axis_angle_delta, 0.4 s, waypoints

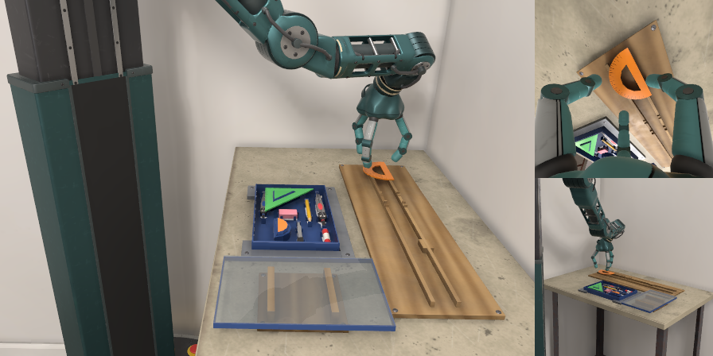R 259 458 50, 0 0 -100, 95 -32 0, 74, tips 0 -45 152, 39 23 153, -39 23 152. Base. Camera 722 -433 427, -60 69 -41, 75 66 2

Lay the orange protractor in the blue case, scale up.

position: -0.1 0.0 -1.3; gripper: 8.0; thumb: 0.0 -0.3 0.0; index: 0.3 0.2 0.0; middle: -0.3 0.2 0.0
